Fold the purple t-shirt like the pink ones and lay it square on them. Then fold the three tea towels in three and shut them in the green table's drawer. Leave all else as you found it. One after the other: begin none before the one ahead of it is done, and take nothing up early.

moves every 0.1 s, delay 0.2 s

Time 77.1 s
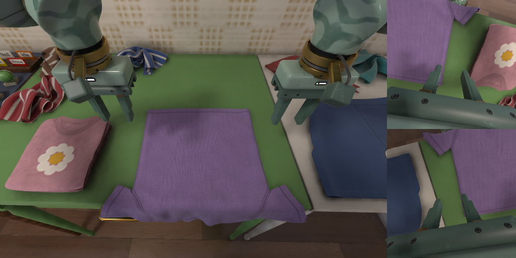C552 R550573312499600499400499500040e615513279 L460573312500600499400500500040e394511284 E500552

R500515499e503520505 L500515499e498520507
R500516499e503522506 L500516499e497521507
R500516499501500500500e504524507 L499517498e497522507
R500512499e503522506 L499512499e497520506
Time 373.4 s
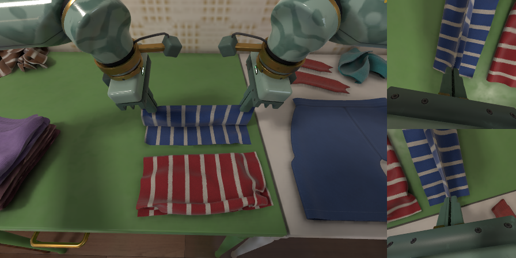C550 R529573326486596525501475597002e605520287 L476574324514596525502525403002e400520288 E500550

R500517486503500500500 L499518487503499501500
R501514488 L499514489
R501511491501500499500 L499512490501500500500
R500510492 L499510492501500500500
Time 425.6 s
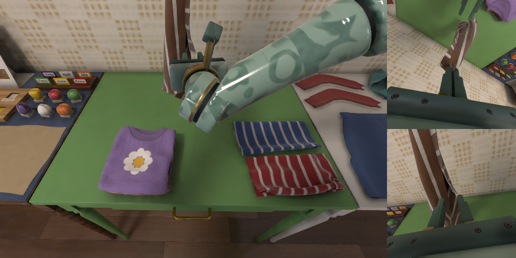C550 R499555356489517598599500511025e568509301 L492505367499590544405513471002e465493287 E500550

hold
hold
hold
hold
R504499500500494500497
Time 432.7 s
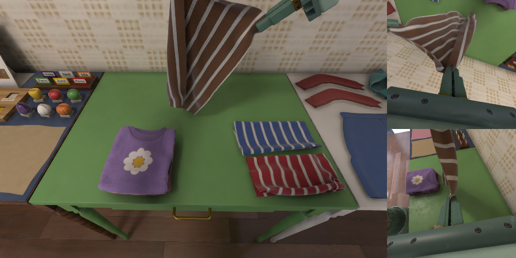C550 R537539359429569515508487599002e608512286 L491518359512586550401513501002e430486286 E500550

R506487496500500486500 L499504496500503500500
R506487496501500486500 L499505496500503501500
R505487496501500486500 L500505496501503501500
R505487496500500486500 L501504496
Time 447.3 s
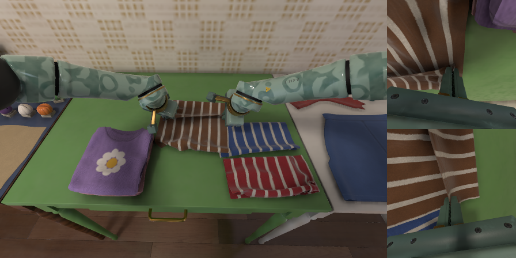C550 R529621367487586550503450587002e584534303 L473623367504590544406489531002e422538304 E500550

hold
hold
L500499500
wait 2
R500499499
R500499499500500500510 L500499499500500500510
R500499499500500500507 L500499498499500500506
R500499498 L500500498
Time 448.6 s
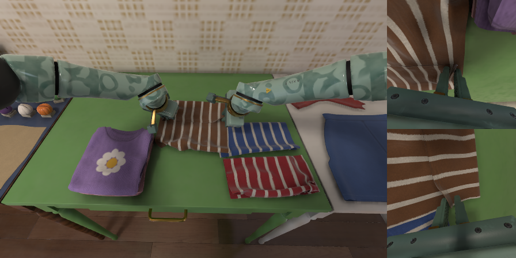C550 R529621366487586550503450587020e584534303 L473623366504590542406489531022e422537304 E500550

R501488496498499500500 L498488497500498499500
R501486497497499500503 L499486498500497499500
R500486498497500500500 L499486499499496498500
R500488499497500500500 L500488499499494497503
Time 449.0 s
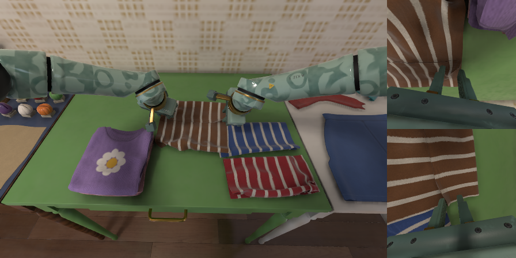C550 R529617365487587548503452588027e585531302 L472619365503590542405490529026e420535303 E500550

R500488501496500500500 L500488500499492496500
R500489501496500500504 L500488500498490495500
R500489501496501500500 L500488500496488494500
R500489501496501500500 L500488500496486493503
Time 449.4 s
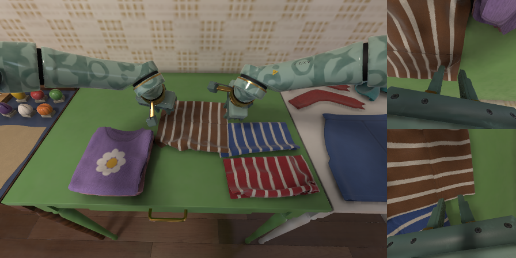C550 R529612365487589543503457590031e586527302 L472614365504591541402495519029e419532303 E500550

R500489502496501500500 L501488501496485492500
R500489502496501500500 L500488501496485492500
R500488502496500500500 L501488500496484493500
R500488502496500500503 L501488500495484493500
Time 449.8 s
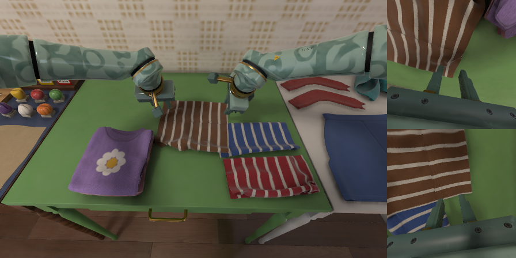C550 R529608366487592538504462593031e585525302 L472609366505593537400507498032e418531302 E500550

R500488501496501500500 L501486501495485493500
R499487502496501500500 L500486501496485494503
R499486501496501500500 L500486500496485495500
R500485501496501500500 L501485501496486495500
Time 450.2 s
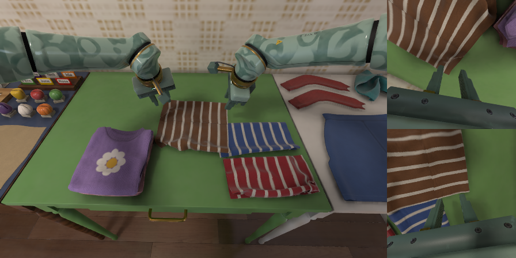C550 R529603367488594532505468595034e584523302 L473604366507595532405516473032e418530302 E500550

R501484502497500500500 L501484501496487495500
R500483502497500499503 L501483501496486495500
R500483502497501499500 L501483501496486495500
R500483501497501500500 L501482502496486495500
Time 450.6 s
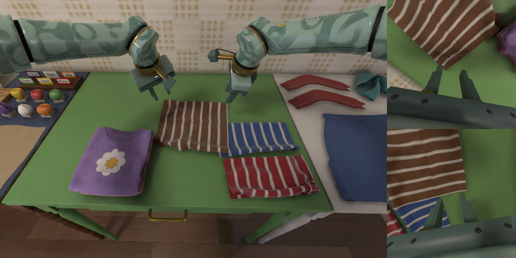C550 R529597368488595528506473596034e582521302 L473598367507596528413520455035e419528302 E500550

R500481501497500500500 L501482502495486495500
R500480502497500500500 L501481502495486496503
R500480502497501500500 L501480502496486496500
R500480502497501500500 L501480503496486496500
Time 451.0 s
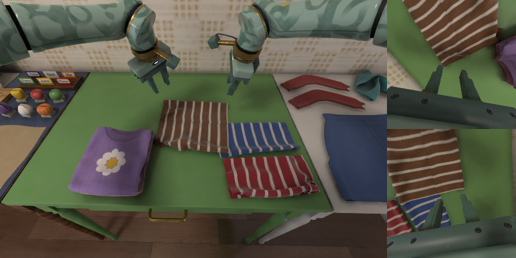C550 R529588369489597523506478597037e580518301 L473589368509597523429522433035e420525302 E500550

R500479502497500499500 L502480503495485496500
R500481502497500499500 L502480502495486497500
R500488501 L501487501497492498500
L500496500
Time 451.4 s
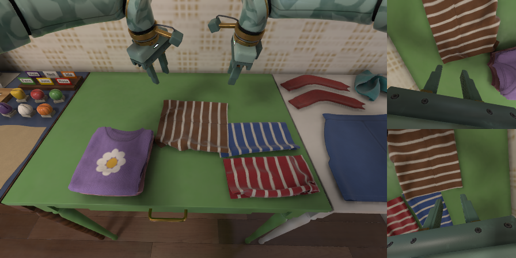C550 R529580370489598518507483598037e577515301 L474581370510598518447521418038e424522302 E500550

R500499499
R500499500
hold
hold
R500500499
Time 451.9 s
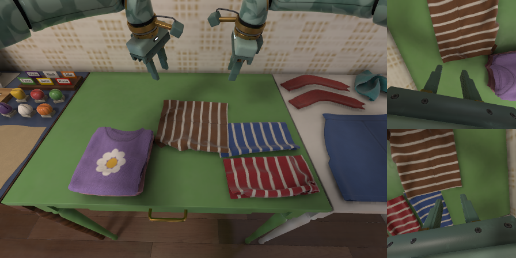C550 R529578370490598517507483598037e575514301 L474579370511598517451520415038e425520302 E500550

R500504499e501503501 L500504500e499504501
R500511500e503510503 L500511500e497510503
R500518501e505518505 L500518500e495516505
R500523501499500500500e507523507 L500523501e494520506
R500527500e508526508 L500526500e494523507
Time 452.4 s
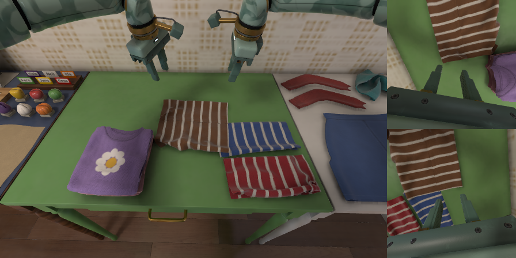C550 R529578369490598517507483598037e576514301 L474579369511598517451520415038e425521302 E500550

R500524499e508523507 L499523500500499500500e494522507
R500519500e508520506 L500519500e495519506
R500518499e507519506 L500519499e495518506
R500518499e507518505 L499518499e495517506
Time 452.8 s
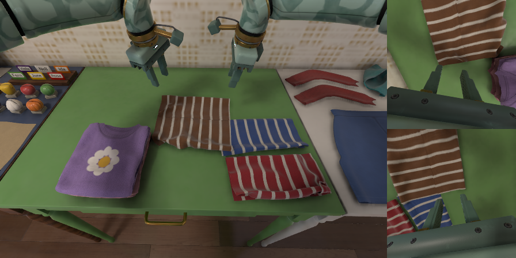C550 R529581365490598516507484599037e579515300 L474581365510598517451520415038e422521301 E500550

R500515500e506516505 L499515499e495515506
R500517500e506518506 L500517499e495517506
R500516499e506518506 L500517499e495518506
R500515499e506516505 L500515500e496516506
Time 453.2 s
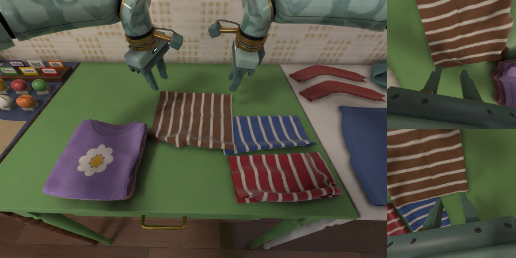C550 R529580361490598517507484598037e582515298 L474581361511598517452520415038e419521299 E500550

R500514499e506516505 L500514499e496515506
R500516499e506518506 L500515499e495517506
R500516499e507518506 L500516499e495517506
R500515499e507518506 L500515499e494516506
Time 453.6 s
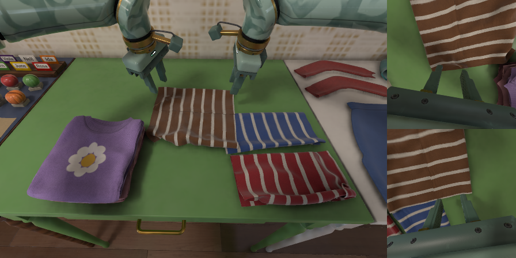C550 R529580357490598516507484598037e585515296 L474581357511598517452520415038e417520297 E500550

R500512498e508519506 L500512498e494517506
R500506499501500500500e507514504 L500507499e495512504
R500500499e504506501 L500500498e497503501
Le499500500
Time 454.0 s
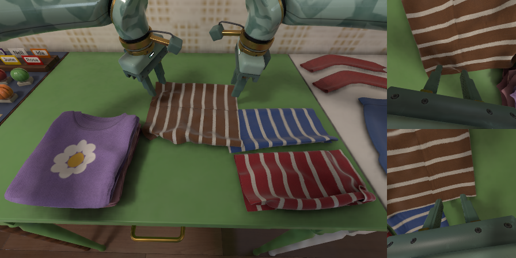C550 R529578352490598516507484598037e588514294 L474579352511598517452520415038e414519295 E500550

hold
hold
hold
R500501505497500500500 L500501507497495499500
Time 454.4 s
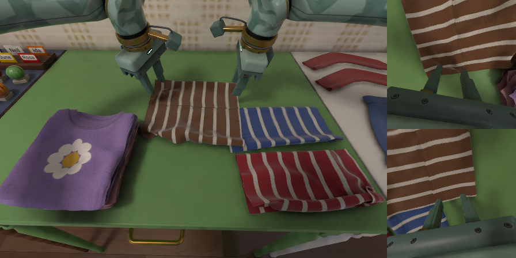C550 R529575351490598517507483598037e589514293 L474576350511598517452520415038e413517294 E500550

R499502512494500500500 L501502515493489499500
R499504516493500500500 L501504519492486499500
R499503517493500500500 L501504519492485499500
R499502516494500500500 L501503518492485499500
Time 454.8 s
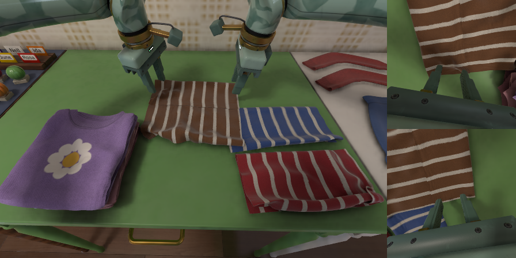C550 R529576352490598514507486599037e586515295 L474577353511598514456518412038e417518296 E500550

R499503516494500500500 L501503518492486499500
R500504516493500500500 L501503518492486499500
R499503514494500500500 L501503517493487500500
R499501508497500500500 L501501510496492500500
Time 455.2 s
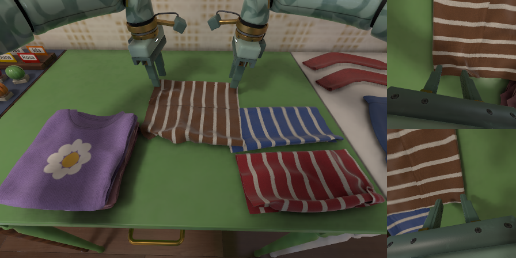C550 R528578361490599502507498600037e574518298 L474579362510599502480504402038e431521299 E500550

hold
R500498500
hold
hold
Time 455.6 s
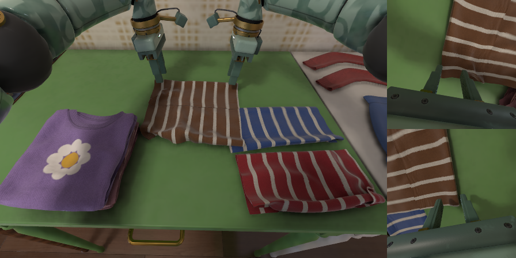C550 R528579364489599496507504600037e564522300 L475580366510599496492497400038e444525300 E500550

hold
hold
R500498499 L500498500
R500498499e503500501 Le497500501
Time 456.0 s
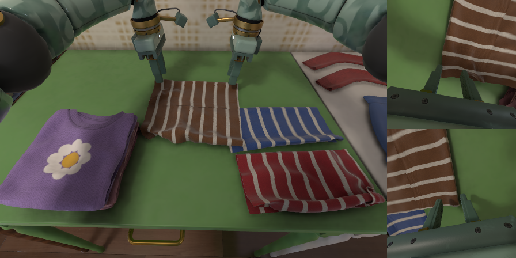C550 R528578365490599497507504600037e564522300 L475580367510599497492498400038e444525300 E500550

R500498499e506502503 L500498499e490501503
Re508503504 Le487503505
Re509504504 Le488504505
Re508505504 Le489505505
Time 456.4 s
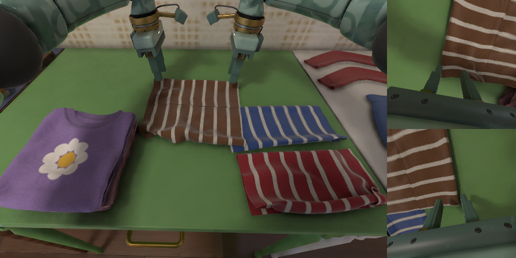C550 R528576363490599497507504600037e565520300 L475577365510599497492498400038e442523300 E500550

R500499499e507505504 L500499498e491505505
Re505504503 L500500499e493504504
R500500499 L500500499e496503503
hold
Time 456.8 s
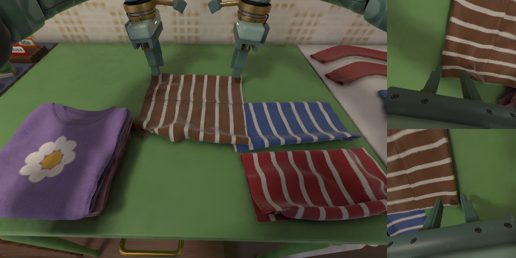C550 R528568359489599497507504600037e569514297 L475570361510599497493498400038e437517297 E500550

hold
hold
hold
hold
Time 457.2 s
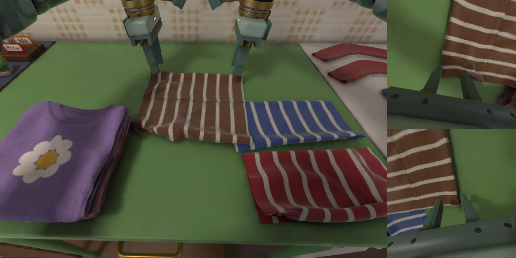C550 R528567358489599497507504600037e570513296 L475568360510599497492498400038e436517297 E500550

R500504499499500499497 L500504503500500501495
R500508500498501499495 L500508507500500502494
R500510500499501499500 L500510507
R500510500499501499500 L499510504
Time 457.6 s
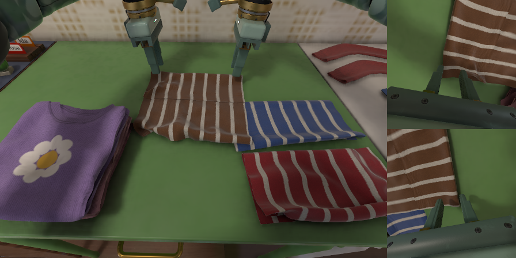C550 R528568358490599496507505600032e569514297 L475569361509600497492497400032e438517297 E500550

R500509499 L499509502
R500508499 L500508501
R500508499 L501508501
R500507499 L500507500
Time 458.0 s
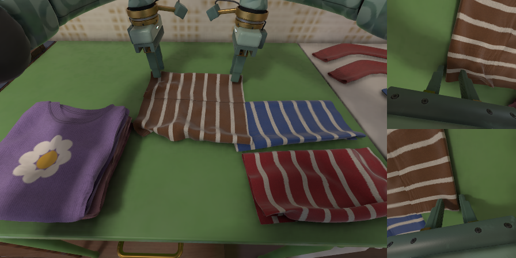C550 R528573358491599494509506599032e568516297 L474574363509600497492497400032e441521298 E500550

R500504500 L500504499
L500501499
hold
hold
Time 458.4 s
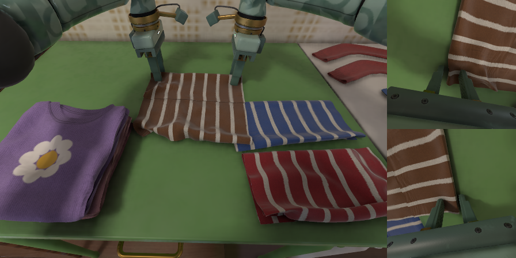C550 R528575358491599494509506599032e568518298 L474576363509600497492497400032e441522299 E500550

R500501499500500500495 L500500499500500500495
R500501498500500500490 L500500498500500500490
R500501497 L500501498
R500501497500500500495 L500501498500500500494
R500501497 L500500497
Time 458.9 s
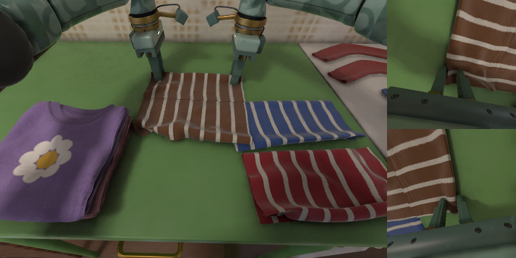C550 R528575358491599494509506599022e569518298 L474576363508600497492497400022e441522298 E500550

R500501497500500500494 L500500497500500500495
R500501497 L500501497
R500501497500500500496 L500501498500500500497
R500501497 L500500498
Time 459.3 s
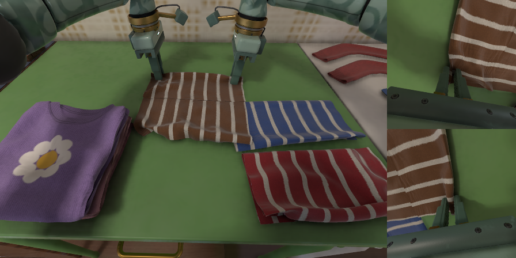C550 R528575357491599495509506599013e570517297 L474576362508600497492497400012e439522298 E500550

R500501497500500500494 L500500497500500500497
L500501497
R500501498500500500497 L500501498500500500504
hold
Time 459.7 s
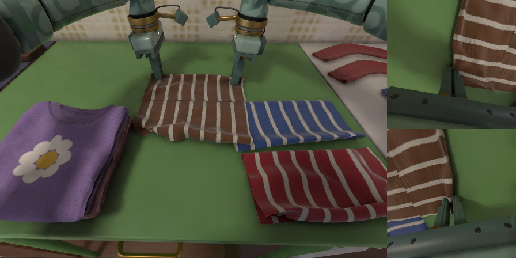C550 R528575356491599495509506599009e571517297 L474576361508600497492497400002e437521298 E500550

R500501498
L500500499500500500495
hold
L500501499
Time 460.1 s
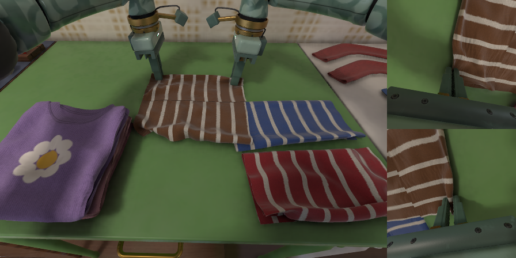C550 R528575356491599495509506599009e572517297 L474576361508600497492497400003e437521298 E500550

hold
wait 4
R500492496502499500500 L499491495501499500500
R500482492503499501500 L499481491503499500500
R500475490504499501500 L499474489504499499500
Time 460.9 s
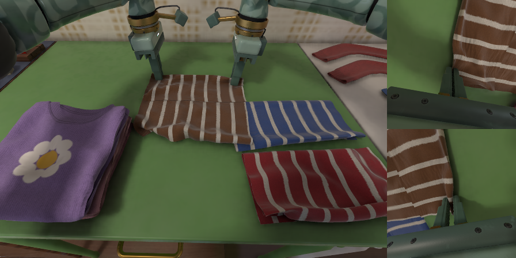C550 R528575355491599495509506599009e572517297 L475576361509600497492497400002e436521298 E500550

R499474490504498501500 L500474488503499499500
R499474490504498501500 L499474488502499499500
R500474489504499500500 L499474488503499499500
R500472487504499500500 L499471485503499499500
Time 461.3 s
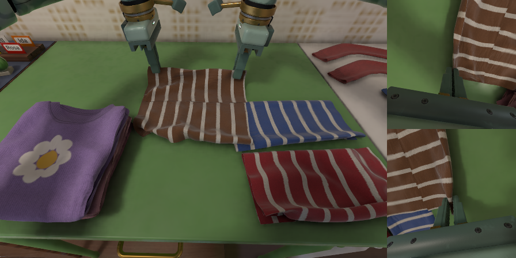C550 R528566352490599500507500600009e578510294 L474567357509600502494502400002e429514296 E500550

R500470485503498501500 L499470483503499499500
R500469484503498501500 L500470481503498500500
R500468483504498501500 L500468480503498500500
R499467482504498500500 L499467479503498499500
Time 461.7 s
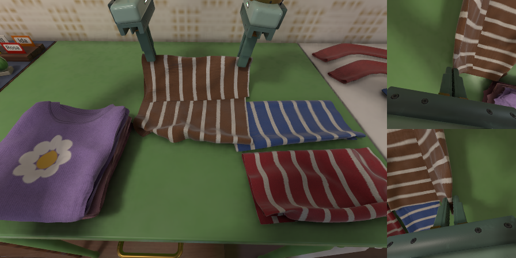C550 R528554347489599506505494600009e583503290 L474555351511599506496507400002e422507292 E500550

R499468483503498500500 L499468480503498499500
R499468486503499500500 L499468482503498499500
R500468489502499500500 L500469485503499500500
R500469491502499500500 L500470488503499500500
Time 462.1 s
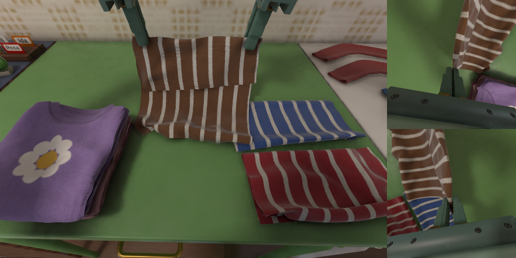C550 R528540340488599512502488599009e587496284 L474541342512599512499512401002e416499286 E500550

R500470493503500500500 L500470490502500500500
R500471495503501500500 L500470491502500500500
R500471495502500500500 L501471491503500500500
R500471495502500500500 L501471492
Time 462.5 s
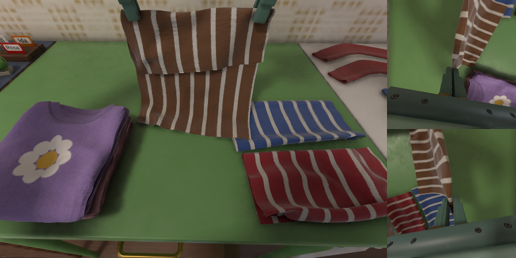C550 R528526336488598516501484599009e587489279 L474528337512598516501516401002e416492282 E500550

R500471496502500500500 L500471494502500500500
R500471497502500500500 L500472495502500500500
R500473498502500500500e492494497 L500474497502500500500
R500484498 L500484498
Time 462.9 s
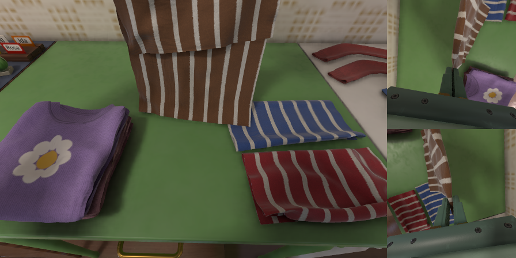C550 R528514334488597519501481598009e584484276 L474515334512597519501519402002e418486278 E500550

R500495499 L500494499
hold
hold
hold
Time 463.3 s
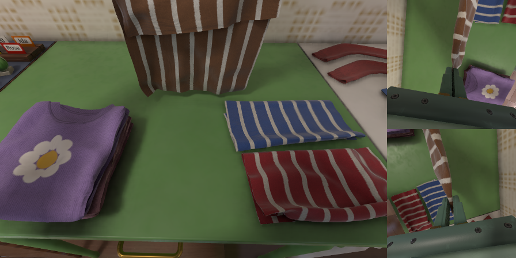C550 R528506334488597520501480598009e581482275 L474508333512597521501521402002e420483275 E500550

hold
hold
hold
hold
